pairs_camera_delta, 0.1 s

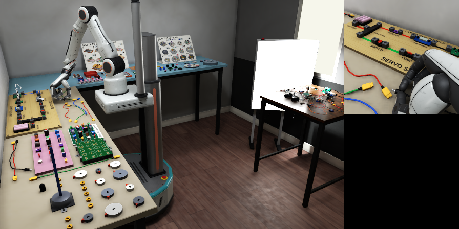R -753 -98 1932, 31 95 3, -80 28 -53, 0, tips 25 53 155, 26 78 157, 9 62 93, -14 59 83, -30 58 75. Base. Camera 1516, -2 -92 -39

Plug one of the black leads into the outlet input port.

position x=+0 y=-3 z=-2 rotation rx=+0.0 ry=-0.1 rz=+0.2 thumb thumb_x=+1 thumb_y=+8 thumb_z=-4 index index_x=+2 index_y=-7 index_z=-4 middle middle_x=+0 middle_y=+0 middle_z=-3 ring ring_x=-1 ring_y=+1 ring_z=-2 little little_x=+0 little_y=+1 little_z=-2 | base forward=+0 left=+0 turn_left=+0.0
